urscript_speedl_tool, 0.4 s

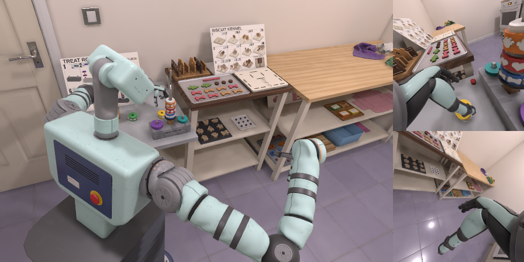R 395 675 600, 0 100 0, 53 0 85, 81, tips 13 -10 103, 18 89 104, 3 90 105. L -123 832 1182, 26 90 -35, -81 0 -59, 43, tips 13 -1 105, 13 -77 105, 5 -37 63. Base. Camera 942, 5 65 75, 100 -8 0

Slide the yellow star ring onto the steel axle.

speedl(in_tool([0.001, 0.000, -0.001, 0.00, 0.00, 0.00]), a=5) # right
rq_move(0) # right
set_thumb([0.000, 0.000, 0.000]) # right
set_index([0.000, 0.000, 0.000]) # right
set_middle([0.000, 0.000, 0.000]) # right
speedl(in_tool([-0.098, -0.004, 0.100, 0.08, -0.04, -0.15]), a=5) # left
rq_move(114) # left
set_thumb([0.000, 0.000, 0.000]) # left
set_index([0.000, 0.000, 0.000]) # left
set_middle([0.000, 0.000, 0.000]) # left
set_base([0.000, 0.000, 0.000])
